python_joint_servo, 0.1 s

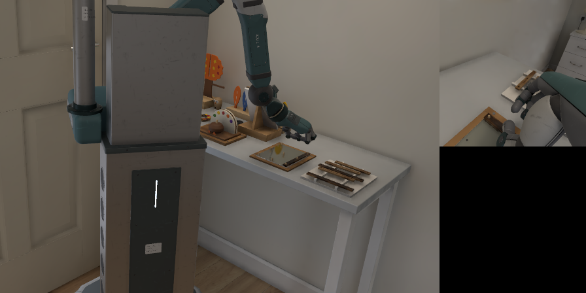R joints 99 38 129 -34 46, 17 -517 67, 38 -36 -85, -69 -72 0, 7, tips 18 31 107, 18 63 108, 6 43 74. Torso joints 606. Base. Camera -1355 303 681, 86 -34 -39, -33 -94 9
arm.servo_j([1.720, 0.666, 2.250, -0.597, 0.805])
arm.gripper.move(0.007)
arm.move_thumb(0.018, 0.031, 0.107)
arm.move_index(0.018, 0.063, 0.108)
arm.move_middle(0.006, 0.043, 0.074)
torso.move(0.606)
base.move(0.000, 0.000, 0.000)

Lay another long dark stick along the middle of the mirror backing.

arm.move_middle(0.006, 0.043, 0.075)
base.move(-0.042, -0.001, 0.068)
